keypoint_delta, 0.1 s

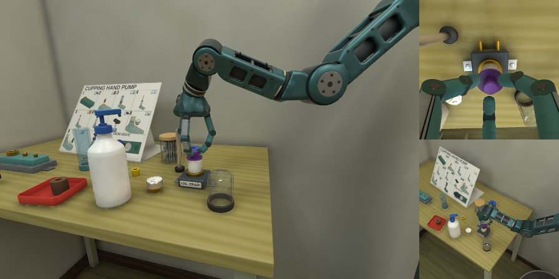R -48 157 524, 0 100 0, 68 0 -74, 32, tips 0 -23 152, 21 12 152, -22 13 152. Base. Camera 261, 0 24 97, 100 2 0

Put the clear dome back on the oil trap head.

R502480493480501521528499477t500481500i516510500m484509500 B500500500
